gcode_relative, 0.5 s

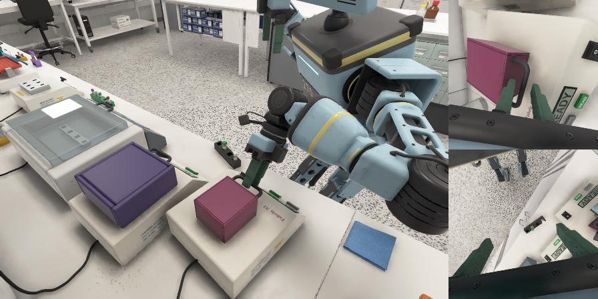R 295 48 392, 0 0 -100, 0 100 0, 110. L 406 361 152, 44 34 -83, -66 -50 -56, 28. Camera 513 783 612, -8 -77 -63, -99 12 -2

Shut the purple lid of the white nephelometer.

T2 G91 G1 X-15.7 Y-15.1 Z84.1 A-0.2 B0.2 C-0.1 S60.4
